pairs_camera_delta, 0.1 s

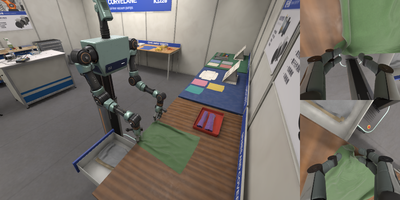R -95 310 1097, 5 73 68, -7 -68 73, 40, tips 0 -29 146, 12 28 146, -12 28 146. L 67 178 1293, -14 88 45, -59 29 -75, 40, tips 0 29 145, 12 -28 147, -12 -28 146. Base. Camera 1716, -2 -84 -55

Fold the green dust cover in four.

R: position x=-4 y=-12 z=-9 rotation rx=-0.3 ry=+1.3 rz=-0.2 grip=-1 thumb thumb_x=+0 thumb_y=+0 thumb_z=+0 index index_x=+0 index_y=+1 index_z=+0 middle middle_x=+0 middle_y=+0 middle_z=+0 | L: position x=+0 y=-14 z=-5 rotation rx=-1.0 ry=+1.5 rz=-0.4 grip=-1 thumb thumb_x=+0 thumb_y=+1 thumb_z=+0 index index_x=+0 index_y=+0 index_z=+0 middle middle_x=+0 middle_y=-1 middle_z=+0 | base forward=+0 left=+0 turn_left=+0.0
